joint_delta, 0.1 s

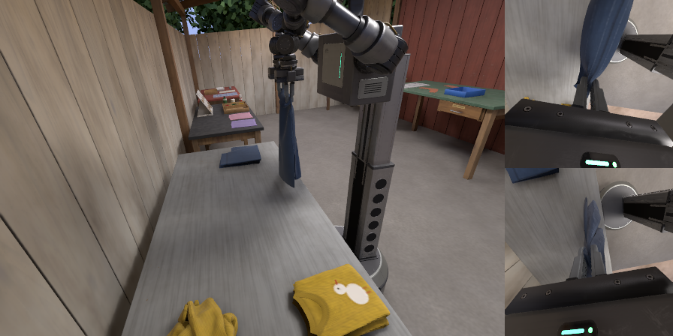R joints 126 11 -100 133 -63 23 124, 347 -73 475, 0 0 -100, -100 0 0, 9. L joints 122 11 -96 132 -69 23 124, 348 72 474, 0 0 -100, -100 0 0, 8. Torso joints 937. Base. Camera 617 1068 680, -7 -89 -45, -99 13 -9

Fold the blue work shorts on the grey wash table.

R501501501501500501502496 L501499501501500501501497
